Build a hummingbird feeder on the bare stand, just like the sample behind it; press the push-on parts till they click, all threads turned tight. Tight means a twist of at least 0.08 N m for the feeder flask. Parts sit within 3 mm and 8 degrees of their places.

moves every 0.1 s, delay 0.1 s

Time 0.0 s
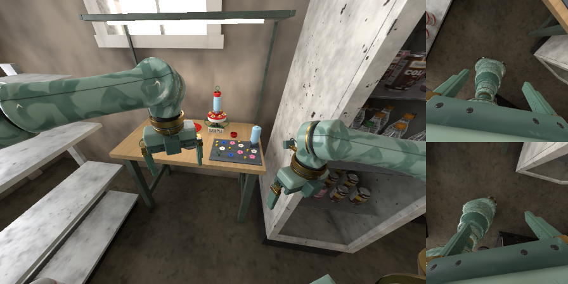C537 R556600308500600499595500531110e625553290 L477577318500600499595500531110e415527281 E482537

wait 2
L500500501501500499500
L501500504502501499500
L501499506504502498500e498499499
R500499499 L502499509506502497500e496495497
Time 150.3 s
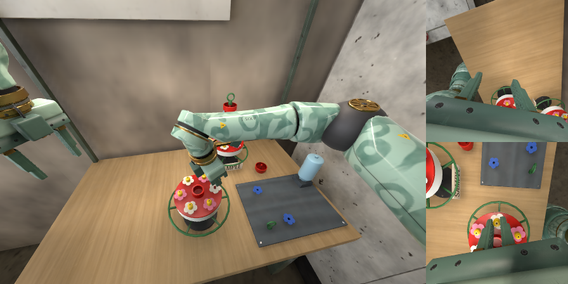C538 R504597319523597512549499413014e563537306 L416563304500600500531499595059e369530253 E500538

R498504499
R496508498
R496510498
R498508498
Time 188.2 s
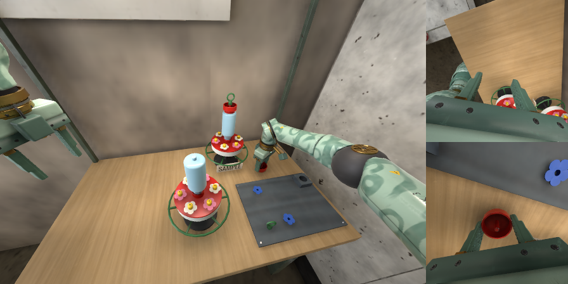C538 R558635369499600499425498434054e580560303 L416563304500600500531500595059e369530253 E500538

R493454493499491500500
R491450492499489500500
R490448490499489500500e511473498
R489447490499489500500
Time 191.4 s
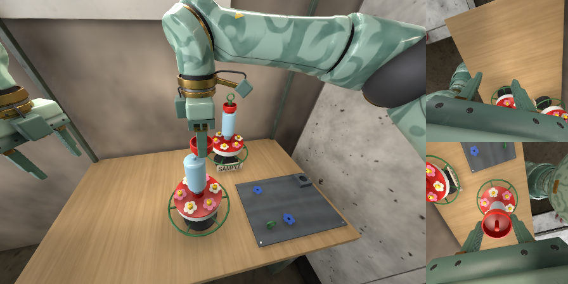C538 R493559316499600498515498401054e564513300 L416562304500600500531500595059e369530253 E500538

R487504498
R492505499
R497507500
R500507500
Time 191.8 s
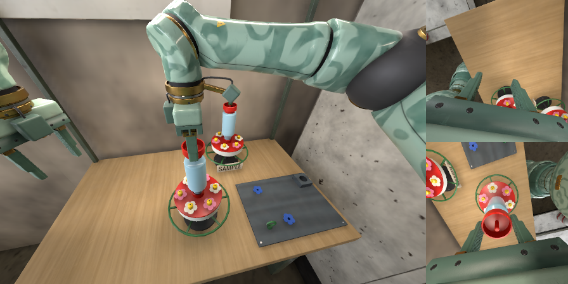C538 R489562316500600499515499401054e559514300 L416562304500600500531499595059e369530253 E500538

R501506500
R501506499
R501505499
R500503500
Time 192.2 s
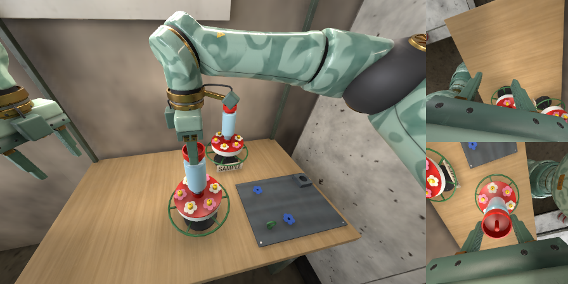C538 R489565316500600499515499401054e559515301 L416562304500600500531499595059e369530253 E500538

hold
hold
hold
R500503500
R500507500
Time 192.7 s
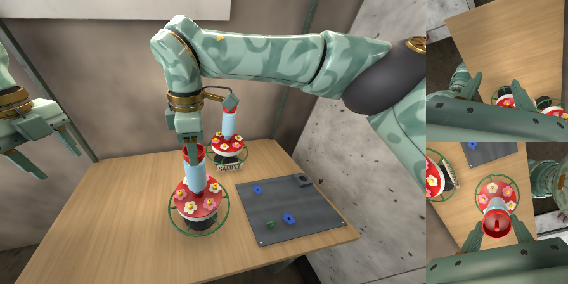C538 R489565316500600499515499401054e559516301 L416562304500600500531499595059e369530253 E500538

R500508500
R500511501
hold
hold
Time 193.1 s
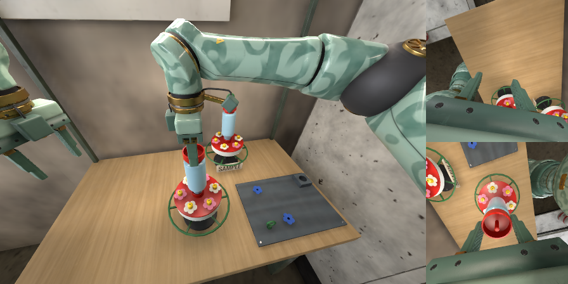C538 R489566316500600499515499401054e559517302 L416563304500600501531499595059e369530254 E500538

R500506501
R500503500
R500502500
hold
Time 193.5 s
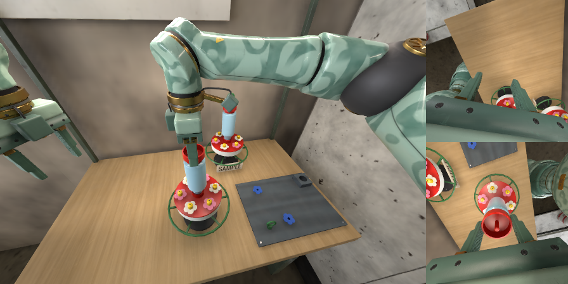C538 R489566316500600498515499401054e559516301 L416563304500600500531500595059e369530253 E500538

hold
R500501500501500500509
R500499499
R500497499
R500494499
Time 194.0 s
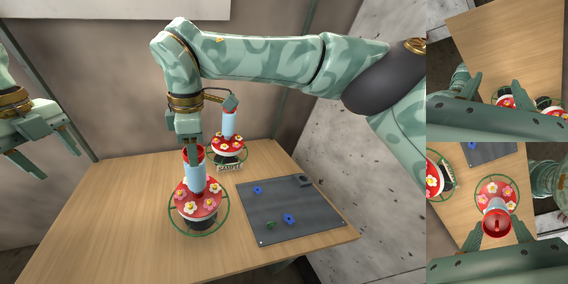C538 R489566316500600499515499401055e559516301 L416562304500600500531500595059e369530253 E500538

R500494499500500500509
hold
hold
hold
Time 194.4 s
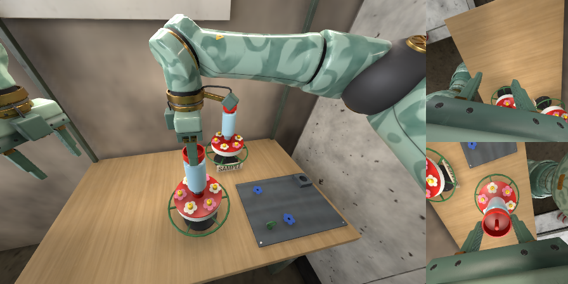C538 R489565316500600499515499401056e559516301 L416562304500600500531499595059e369530253 E500538

R500497499500500500513
hold
R502499499
R509493499
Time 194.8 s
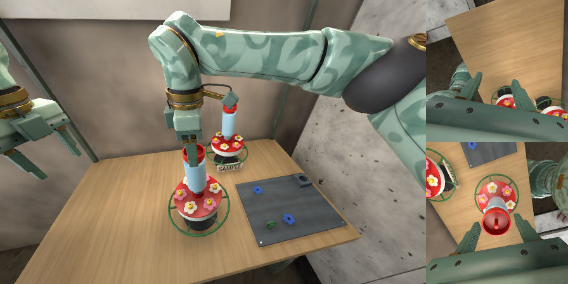C538 R489564316500600499515499401068e559515301 L416562304500600500531499595059e369530254 E500538

R518485498
R529480495
R537483493500501500460
R539504492
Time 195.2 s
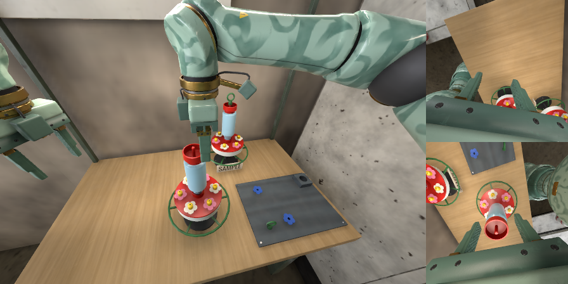C538 R498558315500600499515499401068e566512300 L416563304500600500531499595059e369530253 E500538

R538527491500501500500
R536541491499501500500
R534544491499502500500
R533544491e534530499
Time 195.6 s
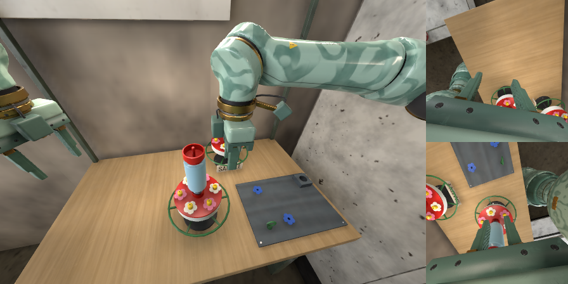C538 R513570311499600499513499401028e583517299 L416563304500600500531500595059e369530253 E500538

R533544491e534530495
R534544491500502500500e532529492
R533543491
R533544491
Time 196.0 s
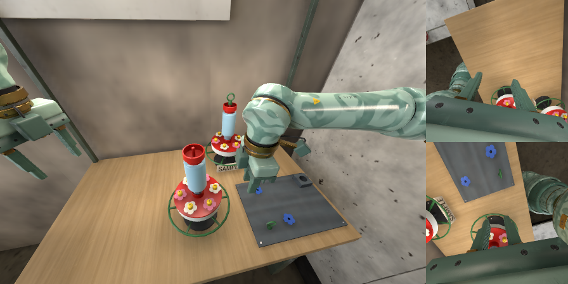C538 R527589308499600499510499401028e597530297 L416562304500600500531499595059e369530253 E500538

R533543491499501500500
R533544491499502500500
R532543492
R528540492
